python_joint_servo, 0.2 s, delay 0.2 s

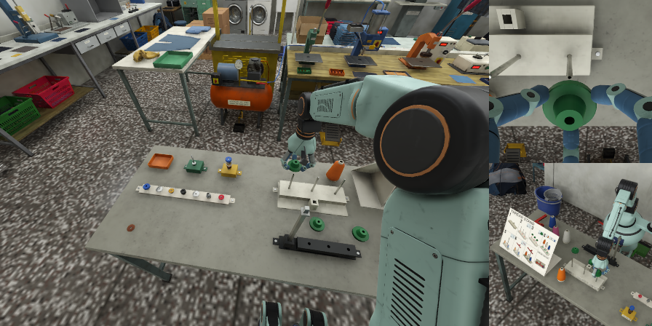R joints -11 26 86 -2 57 -49, 523 99 960, 1 0 -100, 49 87 1, 48, tips 0 -32 146, 27 16 146, -27 16 146. Torso joints 239. Base. Camera 51 222 1483, 65 10 -76, 15 -99 0
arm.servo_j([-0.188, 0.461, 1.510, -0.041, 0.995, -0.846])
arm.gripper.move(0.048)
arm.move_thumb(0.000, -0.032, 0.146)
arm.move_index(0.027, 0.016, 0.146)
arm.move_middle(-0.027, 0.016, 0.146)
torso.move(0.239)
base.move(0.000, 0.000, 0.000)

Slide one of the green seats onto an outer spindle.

arm.servo_j([-0.189, 0.452, 1.536, -0.040, 0.981, -0.847])
arm.gripper.move(0.033)
arm.move_thumb(0.000, -0.021, 0.143)
arm.move_index(0.015, 0.007, 0.142)
arm.move_middle(-0.014, 0.008, 0.142)
